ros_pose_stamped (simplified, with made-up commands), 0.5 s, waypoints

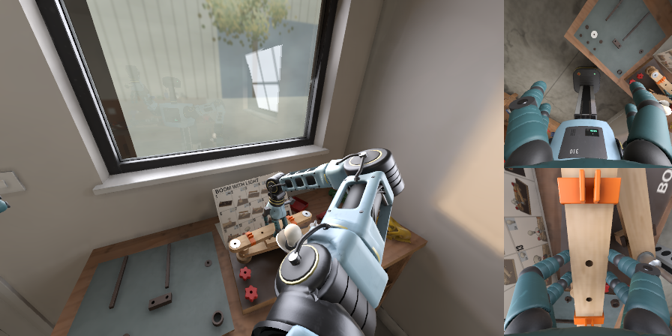R 252 -603 977, 0 0 -100, -82 58 0, 43, tips 18 -28 130, 19 31 131, -19 31 131, -19 -28 131. L 447 -22 1402, 0 0 -100, 0 -100 0, 112, tips 19 66 131, 19 -66 131, -19 -66 131, -19 66 131. Base. Camera 95 -86 1523, 41 -80 -44, -89 -46 0
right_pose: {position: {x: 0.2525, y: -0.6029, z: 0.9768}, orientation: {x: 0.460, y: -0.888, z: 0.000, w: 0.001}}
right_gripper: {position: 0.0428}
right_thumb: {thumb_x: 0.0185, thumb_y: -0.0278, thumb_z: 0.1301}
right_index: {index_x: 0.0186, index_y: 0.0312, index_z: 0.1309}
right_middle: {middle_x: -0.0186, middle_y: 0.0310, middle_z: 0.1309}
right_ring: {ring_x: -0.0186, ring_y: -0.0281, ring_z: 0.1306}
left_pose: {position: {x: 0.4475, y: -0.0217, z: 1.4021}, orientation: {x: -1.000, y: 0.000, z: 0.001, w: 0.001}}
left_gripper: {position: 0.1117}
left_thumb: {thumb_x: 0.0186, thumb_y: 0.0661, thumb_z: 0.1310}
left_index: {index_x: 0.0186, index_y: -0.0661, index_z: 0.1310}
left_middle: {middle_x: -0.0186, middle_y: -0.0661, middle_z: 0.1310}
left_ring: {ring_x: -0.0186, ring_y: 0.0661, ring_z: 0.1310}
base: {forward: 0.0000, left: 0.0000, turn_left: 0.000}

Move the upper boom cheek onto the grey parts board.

right_pose: {position: {x: 0.3323, y: -0.4493, z: 0.9779}, orientation: {x: 0.706, y: -0.708, z: -0.002, w: -0.001}}
right_gripper: {position: 0.0288}
right_thumb: {thumb_x: 0.0185, thumb_y: 0.0033, thumb_z: 0.1165}
right_index: {index_x: 0.0186, index_y: -0.0168, index_z: 0.1061}
right_middle: {middle_x: -0.0186, middle_y: -0.0169, middle_z: 0.1061}
right_ring: {ring_x: -0.0186, ring_y: 0.0171, ring_z: 0.1062}
left_pose: {position: {x: 0.4474, y: -0.0215, z: 1.4021}, orientation: {x: -1.000, y: 0.000, z: 0.001, w: 0.001}}
base: {forward: 0.0001, left: 0.0001, turn_left: 0.001}
